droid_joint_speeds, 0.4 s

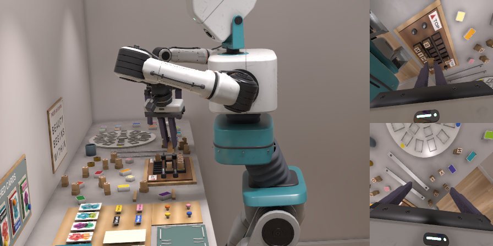R joints 104 82 -95 119 96 -97 -95, 361 -381 944, 0 0 -100, -74 -67 0, 128. L joints 110 18 -104 121 -76 55 -3, 293 -55 929, -7 -33 -94, 98 -18 -1, 17. Torso joints 328. Base. Camera 24 1797 1422, 11 -97 -22, -99 -11 -4

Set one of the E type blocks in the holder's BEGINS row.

[0.00, 0.00, 0.00, 0.00, 0.00, 0.00, 0.00, 0.00, 0.07, -0.36, -0.13, -0.12, -0.36, -0.16, 1.09, 0.91, 0.000, 0.000, 0.000, 0.000]
